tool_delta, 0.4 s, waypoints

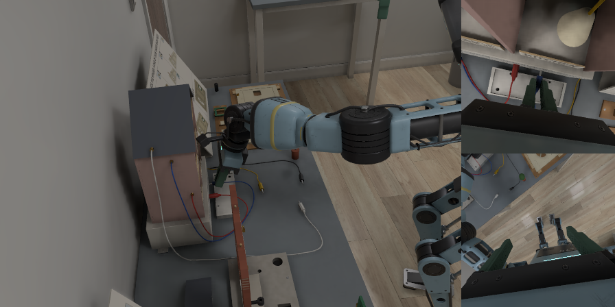R 324 347 961, 0 100 0, 27 0 96, 110. L -89 748 834, -36 93 -3, -10 0 100, 11. Camera 793, -5 62 78, 100 8 0

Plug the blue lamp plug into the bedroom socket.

R500500500 L511500503499500501489
